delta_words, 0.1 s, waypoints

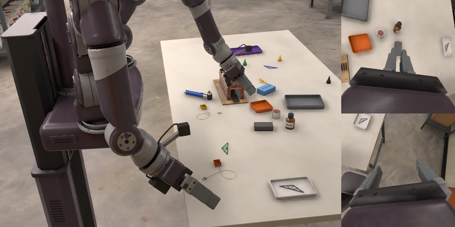R 27 600 705, 67 74 5, 42 -32 -85, 94. L 259 711 1411, 59 76 -25, -19 -17 -97, 15. Base. Camera 1660, -3 49 87, 100 6 0

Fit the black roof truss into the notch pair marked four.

R right 0 tipaway 0 L left 13 up 1 away 111 tipaway 3 ccw 5 B500499500
